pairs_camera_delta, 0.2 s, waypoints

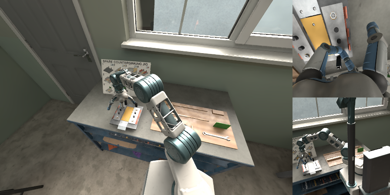R -190 62 844, -6 69 73, -35 -70 63, 0, tips 0 -8 154, 99 0 155, 0 7 154, -99 0 155. Base. Camera 728, 0 -67 -74

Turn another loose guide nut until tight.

position x=+0 y=+0 z=+0 grip=+2 thumb thumb_x=+0 thumb_y=-7 thumb_z=+3 index index_x=+23 index_y=+0 index_z=-15 middle middle_x=+0 middle_y=+8 middle_z=+3 ring ring_x=-18 ring_y=+0 ring_z=-11 | base forward=+0 left=+0 turn_left=+0.0
